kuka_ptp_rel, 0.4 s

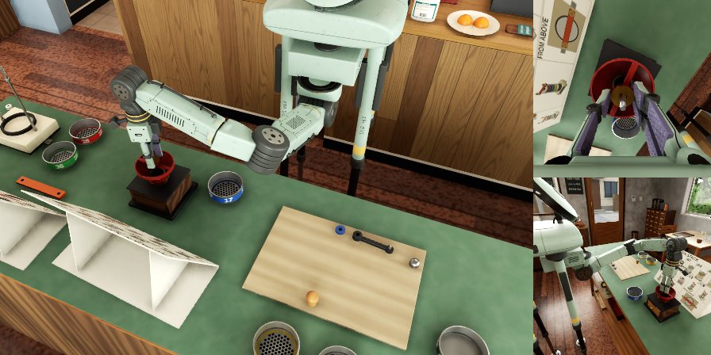R joints 3 106 71 86 -106 -109 158, 578 -388 972, 0 0 -100, -95 -32 0, 35. Torso joints 560. Base. Camera 1274 217 1812, -63 -24 -74, -33 94 -2

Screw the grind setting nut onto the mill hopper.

PTP_REL {A1 0.07, A2 -0.12, A3 -0.11, A4 0.00, A5 0.14, A6 -0.10, A7 0.80}
GRIP(24.1)
